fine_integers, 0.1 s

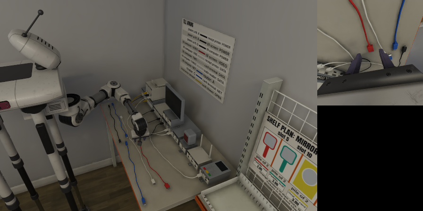R 616 -34 856, 7 42 -91, -99 16 0, 52. Base. Camera 290 -1094 1850, 34 77 -55, 92 -40 0
61637,-3396,85629,-17998,21190,3992,5166,0,0,0

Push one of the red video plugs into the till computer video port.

61780,-2583,84329,-18097,21114,4015,2766,-5,1,0
